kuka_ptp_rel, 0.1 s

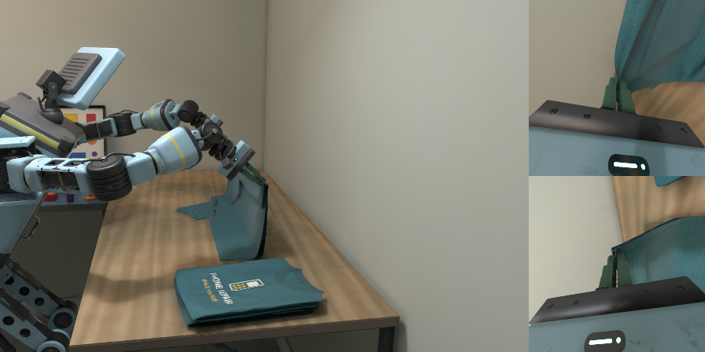R joints 125 43 -78 77 61 -64 -53, 757 -312 1048, 76 0 -65, -65 -1 -76, 4. L joints 126 44 -80 78 60 -63 -51, 756 316 1050, 78 1 -63, -63 0 -78, 5. Torso joints 349. Base. Camera 435 -1766 1425, 22 95 -24, 98 -22 3

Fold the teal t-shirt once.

R: PTP_REL {A1 -0.37, A2 1.35, A3 0.09, A4 2.74, A5 -0.54, A6 -0.54, A7 1.40}
R: GRIP(2.4)
L: PTP_REL {A1 -0.37, A2 1.36, A3 0.09, A4 2.81, A5 -0.62, A6 -0.57, A7 1.47}
L: GRIP(0.0)
